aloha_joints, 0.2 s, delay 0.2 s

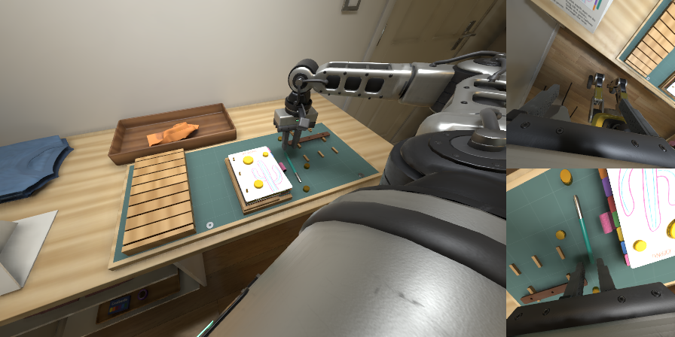R joints 74 90 -80 113 -92 85 -128, 343 -424 74, 0 0 -100, 48 88 0, 23. L joints 157 56 -115 112 135 -107 54, 298 248 364, 0 0 -100, 0 -100 0, 110. Torso joints 356. Base. Head -41 48. Camera 99 -52 428, 51 -45 -74, -66 -75 0
[2.737, 0.982, -2.008, 1.949, 2.348, -1.874, 0.947, 1.00, 1.299, 1.568, -1.394, 1.972, -1.607, 1.480, -2.233, 0.21, 0.356, 0.000, 0.000, 0.000, -0.722, 0.830]

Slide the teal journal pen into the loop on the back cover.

[2.737, 0.982, -2.009, 1.948, 2.348, -1.874, 0.946, 1.00, 1.265, 1.560, -1.417, 1.962, -1.628, 1.428, -2.236, 0.21, 0.356, 0.000, 0.000, 0.000, -0.722, 0.829]
